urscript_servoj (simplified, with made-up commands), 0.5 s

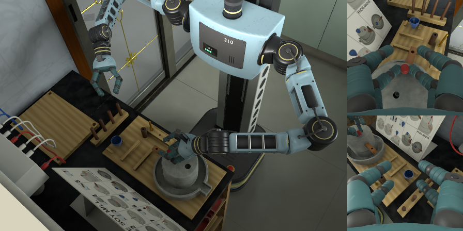R joints 68 100 -70 126 -59 33 -125, 472 -268 1040, 60 60 -53, 71 -71 0, 41, tips 19 -28 131, 19 29 132, -19 28 131, -19 -28 131. L joints 68 53 -76 109 -82 38 -117, 511 37 968, 28 -77 -57, -94 -34 -1, 35, tips 19 26 131, 19 -26 131, -19 -14 130, -19 13 129. Torso joints 669. Base. Camera 891 457 1996, -41 -39 -83, -61 79 -8
right: servoj([1.1900, 1.7448, -1.2187, 2.2024, -1.0341, 0.5828, -2.1733])
right: rq_move(162)
right: set_thumb([0.019, -0.028, 0.131])
right: set_index([0.019, 0.029, 0.132])
right: set_middle([-0.019, 0.028, 0.131])
right: set_ring([-0.019, -0.028, 0.131])
left: servoj([1.1889, 0.9273, -1.3195, 1.9037, -1.4362, 0.6688, -2.0385])
left: rq_move(174)
left: set_thumb([0.019, 0.026, 0.131])
left: set_index([0.019, -0.026, 0.131])
left: set_middle([-0.019, -0.014, 0.130])
left: set_ring([-0.019, 0.013, 0.129])
set_torso([0.669])
set_base([0.000, 0.000, 0.0000])

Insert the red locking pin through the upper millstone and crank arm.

right: servoj([1.1904, 1.7443, -1.2190, 2.2014, -1.0323, 0.5828, -2.1748])
right: rq_move(161)
right: set_index([0.019, 0.028, 0.132])
left: servoj([1.1673, 0.9227, -1.3340, 1.8920, -1.4432, 0.6452, -2.0597])
left: set_middle([-0.019, -0.001, 0.124])
left: set_ring([-0.019, -0.001, 0.123])
